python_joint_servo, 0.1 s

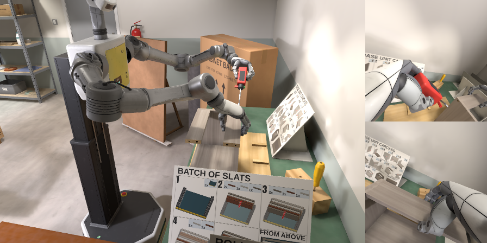R joints 65 69 -69 112 55 -54 73, 706 -252 1013, 2 22 -98, 100 -1 2, 53, tips 13 17 134, 25 86 135, 7 87 135, -11 87 131. L joints 44 50 -26 102 82 -47 56, 731 153 1100, -5 -87 -49, -100 8 -4, 35, tips 14 -25 134, 20 -77 135, 5 -76 135, -12 -64 129. Torso joints 860. Base. Camera 717 -1175 1509, -20 87 -45, 98 21 -3
right.servo_j([1.138, 1.212, -1.210, 1.949, 0.954, -0.934, 1.277])
right.gripper.move(0.053)
right.move_thumb(0.013, 0.017, 0.134)
right.move_index(0.025, 0.086, 0.135)
right.move_middle(0.007, 0.087, 0.135)
right.move_ring(-0.011, 0.087, 0.131)
left.servo_j([0.765, 0.872, -0.450, 1.775, 1.424, -0.814, 0.972])
left.gripper.move(0.035)
left.move_thumb(0.014, -0.025, 0.134)
left.move_index(0.020, -0.077, 0.135)
left.move_middle(0.005, -0.076, 0.135)
left.move_ring(-0.012, -0.064, 0.129)
torso.move(0.860)
base.move(0.000, 0.000, 0.000)

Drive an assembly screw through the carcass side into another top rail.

right.servo_j([1.137, 1.212, -1.210, 1.951, 0.947, -0.935, 1.282])
right.gripper.move(0.038)
right.move_thumb(0.018, 0.071, 0.112)
right.move_index(0.022, 0.052, 0.126)
right.move_middle(0.006, 0.069, 0.131)
right.move_ring(-0.011, 0.079, 0.130)
left.servo_j([0.647, 0.812, -0.371, 1.722, 1.571, -0.716, 0.851])
left.gripper.move(0.020)
left.move_thumb(0.012, -0.076, 0.110)
left.move_index(0.021, -0.043, 0.122)
left.move_middle(0.006, -0.055, 0.127)
left.move_ring(-0.012, -0.068, 0.131)
